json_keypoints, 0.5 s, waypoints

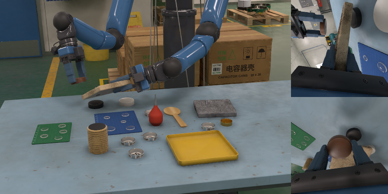R 530 -394 917, 28 23 -93, -90 39 -17, 59. L 562 -248 895, 13 -95 -28, 36 30 -88, 23. Base. Camera 2040 -29 1372, -94 -7 -33, -6 100 -3
{"right": {"points": [497.0, -421.4, 1029.4, 565.9, -409.3, 924.2, 494.8, -378.4, 910.7]}, "left": {"points": [545.8, -133.4, 927.7, 569.3, -241.1, 875.6, 553.8, -254.3, 913.6]}, "base": [0.0, 0.0, 0.000]}

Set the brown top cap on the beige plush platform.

{"right": {"points": [507.8, -365.7, 1021.7, 581.9, -340.0, 924.6, 519.0, -318.8, 906.6]}, "left": {"points": [545.6, -133.1, 927.9, 565.0, -244.5, 886.4, 557.8, -250.5, 904.0]}, "base": [0.1, 0.0, 0.000]}
